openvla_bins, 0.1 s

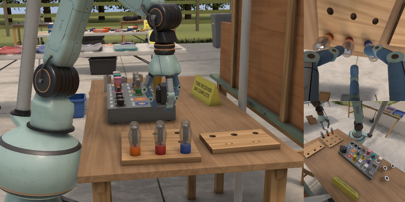R 37 9 1113, 1 96 27, 97 5 -24, 43, tips 0 -30 146, 25 15 146, -25 15 146. Base. Camera 459, -2 -97 -26

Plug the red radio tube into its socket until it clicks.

126 132 123 128 128 128 77 128 128 128 128 128 128 128 128 128 128 128 128
